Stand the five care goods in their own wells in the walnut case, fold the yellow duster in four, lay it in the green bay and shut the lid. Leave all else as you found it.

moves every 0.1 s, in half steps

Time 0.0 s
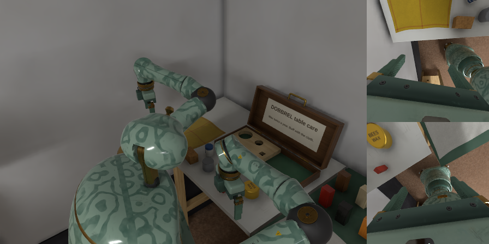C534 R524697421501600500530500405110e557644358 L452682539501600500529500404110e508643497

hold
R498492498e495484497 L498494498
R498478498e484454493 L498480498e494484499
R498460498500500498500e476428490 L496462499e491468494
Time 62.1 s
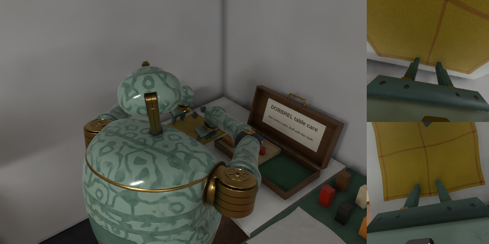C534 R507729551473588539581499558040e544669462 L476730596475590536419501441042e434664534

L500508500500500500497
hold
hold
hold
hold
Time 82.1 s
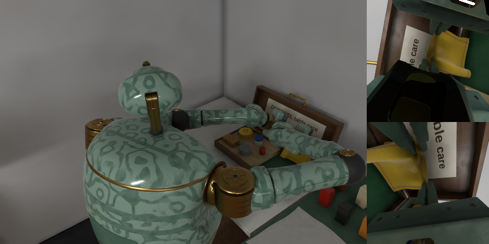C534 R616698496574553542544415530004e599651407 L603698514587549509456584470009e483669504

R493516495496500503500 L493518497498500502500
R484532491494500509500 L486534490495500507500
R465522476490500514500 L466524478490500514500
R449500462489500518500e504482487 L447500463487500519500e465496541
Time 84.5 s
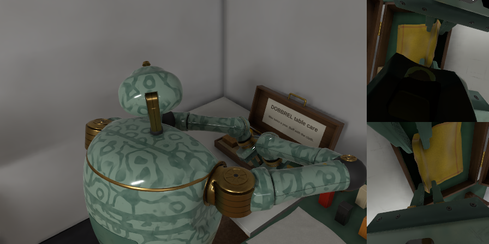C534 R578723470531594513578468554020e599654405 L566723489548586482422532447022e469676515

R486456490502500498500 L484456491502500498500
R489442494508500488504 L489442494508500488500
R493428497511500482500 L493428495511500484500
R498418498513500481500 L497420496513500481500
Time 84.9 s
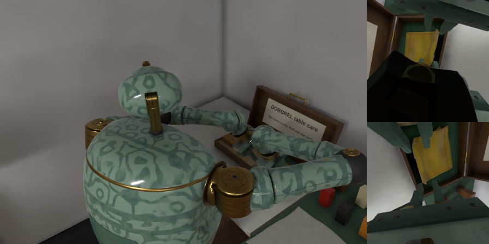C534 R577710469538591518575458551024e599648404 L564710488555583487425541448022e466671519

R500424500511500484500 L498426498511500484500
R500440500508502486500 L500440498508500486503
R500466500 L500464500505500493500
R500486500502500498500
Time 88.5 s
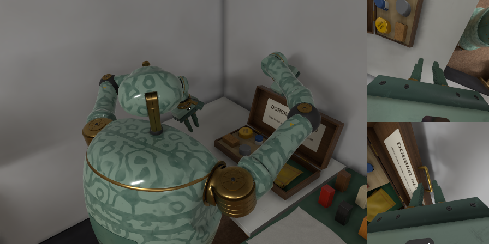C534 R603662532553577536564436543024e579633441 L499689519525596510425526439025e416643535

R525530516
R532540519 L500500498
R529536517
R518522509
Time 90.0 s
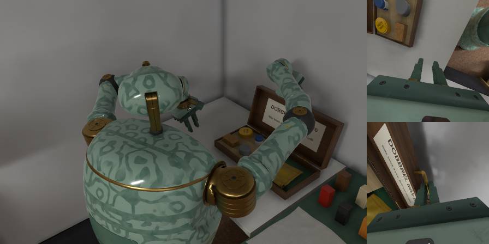C534 R609670536553577536564436543008e577638445 L499689519525596510425526439025e416643535

R447482463502498498500
R422482447503498495500e535474455
R410488437503498495500e529468456
R403498434501498496500
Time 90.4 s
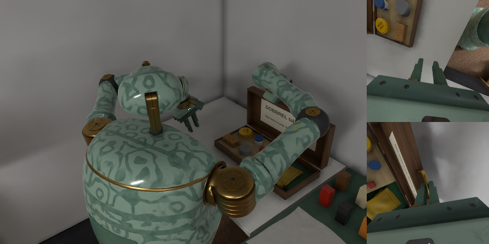C534 R593666525556573539561432541008e583633436 L499689518525596509425526439025e416643535

R405510434499498496500
R405522436500500498500
R408534437500500498500
R412546440501498496500
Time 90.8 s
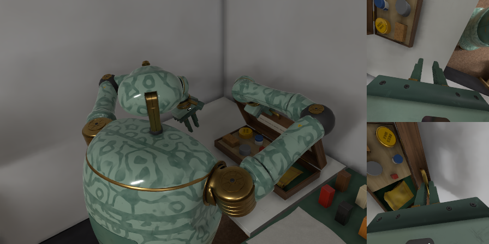C534 R574672512559571540559429539008e585629432 L499689518525596509425526439025e416642535

R417554444501498496500
R421566445502498498500
R426574448502498498500
R433584453502500498500
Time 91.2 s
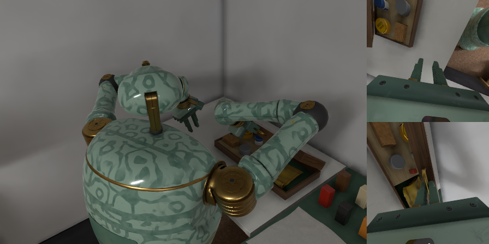C534 R558686501560568542556426538008e581628436 L499689518525596509425526439025e416642535

R440590458501500496500
R447596465501500496500
R456598469504500497500
R468586477504500497500
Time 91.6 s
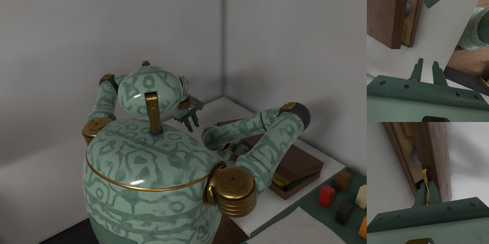C534 R549706495563564543553423536008e574635447 L499689518525596510425526439025e416642535

R477568484502498498500
R484550489
R488538492500500500500
R490530492
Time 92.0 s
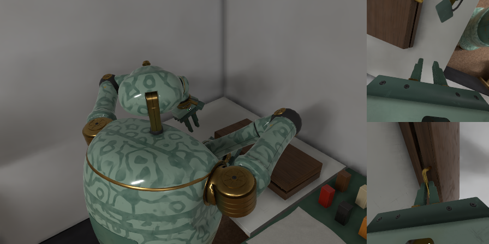C534 R547716494564563544552422536008e570643452 L499689518525596510425526439025e416642535

R491524494502500500500
R493514493
R493504495
hold
hold
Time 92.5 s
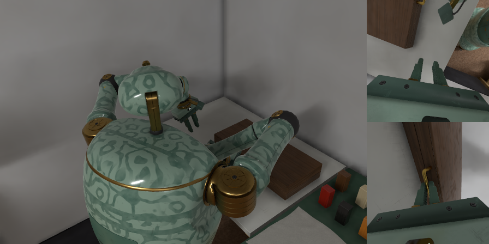C534 R547719494564562545551421535008e569645453 L499689518525596510425526439025e416642535

R493502495498500502514
hold
hold
hold
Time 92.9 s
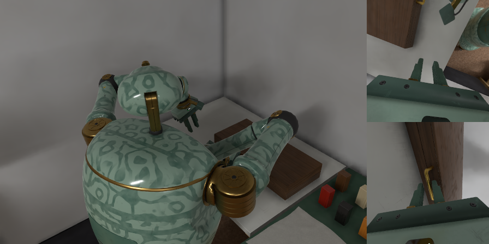C534 R546719493564562545551422536022e568646453 L498689518525596510425526439025e416642535

R500496498
R488484490
R478468481498500502507e494476503
R481444475492500512500e517458483
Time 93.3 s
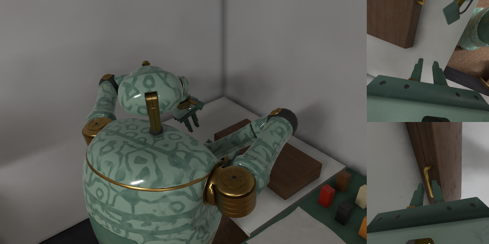C534 R544716491563563545552422536022e568643453 L499689518525596510425526439025e416643535

R491426471485502521514e542446460
R499416470480502526500
R501418471481500528518
R500428478484500523500
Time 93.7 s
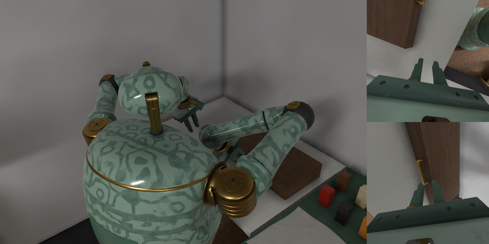C534 R542700485551578536564437544026e577632443 L499689518525596510425526439025e416643535

R499446482487500517500
R500470490492500510500
hold
R500498500
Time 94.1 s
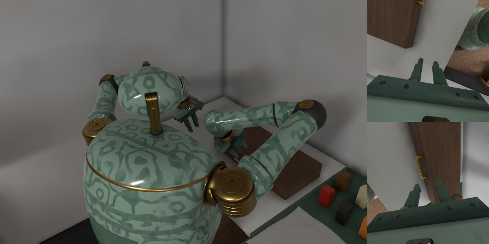C534 R542693483544584531569446548040e581628437 L499689518525596510425526439025e416643535

hold
hold
hold
hold
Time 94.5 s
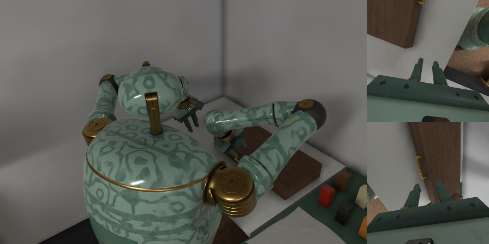C534 R542693483545584531569445548040e580627437 L499689518525596510425526439025e416643535

hold
hold
hold
hold
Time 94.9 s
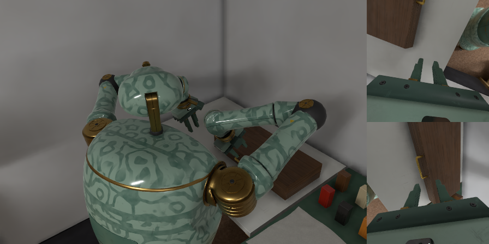C534 R542693483545584531569445548040e580627437 L499689518525596510425526439025e416643535

hold
hold
hold
hold
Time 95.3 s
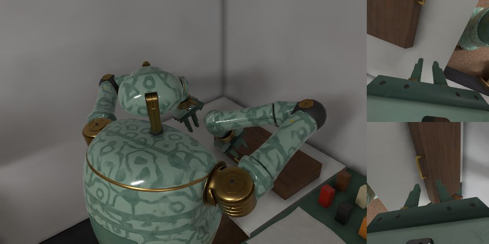C534 R542693483545584531569445548040e580627437 L499689518525596510425526439025e416643535

done
